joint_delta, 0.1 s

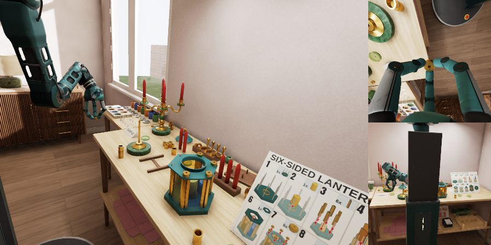R joints -57 8 107 -44 -112 -100, 321 240 199, 2 2 -100, -76 66 0, 19, tips 0 -18 152, 15 9 152, -15 9 152. Torso joints 832. Base. Camera 110 -814 544, 58 75 -33, 81 -58 9

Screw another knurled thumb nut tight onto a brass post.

R596448579502514414485t500512494i486488491m513491492 B500500500
